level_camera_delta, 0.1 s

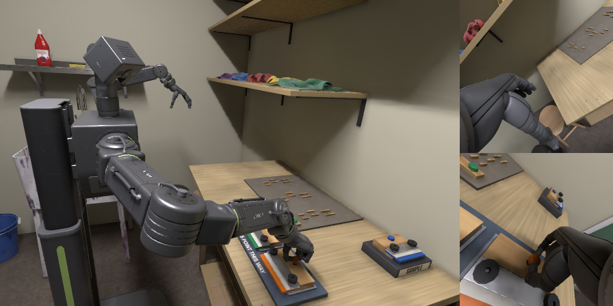R 220 508 576, 0 100 0, 98 0 19, 8, tips 14 25 90, 15 52 92, 5 38 53, -9 35 47, -18 35 43. L -253 187 1323, 0 100 0, -92 0 -39, 81, tips 13 10 103, 18 -89 104, 3 -90 105, -11 -90 102, -24 -88 86. Base. Camera 559, 2 31 95, 100 -6 0

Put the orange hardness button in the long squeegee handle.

R500503501500500500492t500504499i501494497m500500500r500500500l501499501 L500500500500500500500 B500500500
